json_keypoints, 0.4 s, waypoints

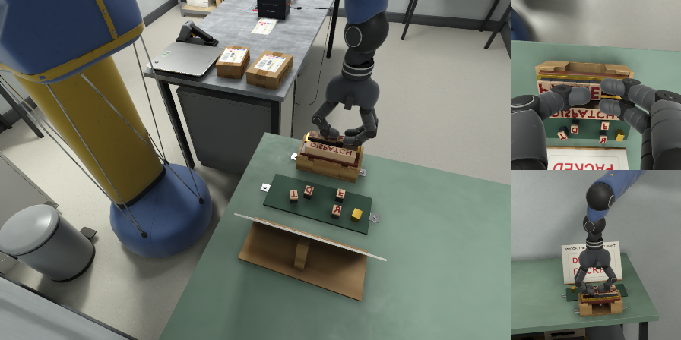R 854 160 89, 2 -2 -100, 97 24 2, 11, tips 0 -18 159, 15 15 160, -15 15 160. Base. Camera 989 -376 589, -40 51 -76, 82 57 -5
{"arm": {"points": [851.6, 162.5, 209.3, 839.4, 156.7, 89.1, 869.0, 164.1, 89.6], "thumb": [0.0, -17.9, 158.7], "index": [15.2, 15.1, 160.3], "middle": [-15.2, 15.2, 160.0]}, "base": [0.0, 0.0, 0.000]}

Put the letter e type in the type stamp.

{"arm": {"points": [851.5, 162.0, 209.2, 838.1, 156.0, 88.9, 870.1, 164.0, 89.5], "thumb": [0.0, -19.9, 158.8], "index": [15.2, 17.1, 160.3], "middle": [-15.2, 17.2, 160.1]}, "base": [0.0, -0.1, 0.000]}
